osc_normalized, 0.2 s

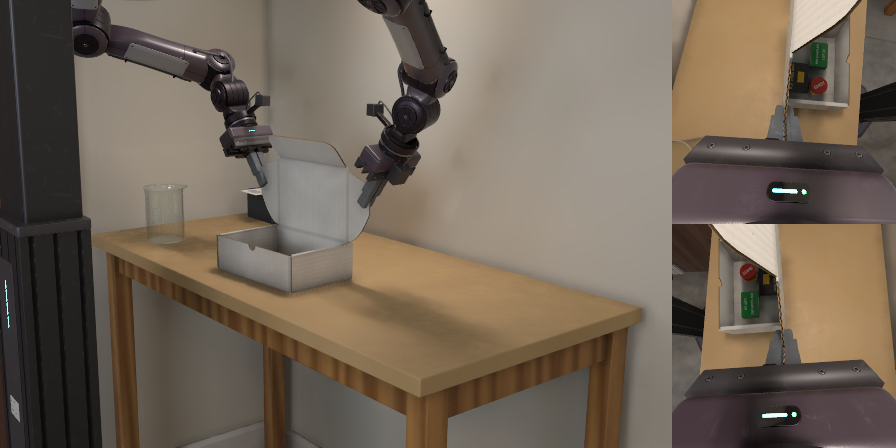R 455 -113 160, -6 57 -82, 99 12 0, 2. L 421 194 159, 6 -57 -82, -99 -11 0, 2. Base. Camera -511 -1349 450, 57 79 -21, 81 -59 0

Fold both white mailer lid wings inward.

[-0.007, 0.002, -0.006, -0.001, 0.003, -0.034, 1.00, -0.004, -0.002, -0.002, 0.000, 0.000, 0.027, 1.00, 0.000, 0.000, 0.000]
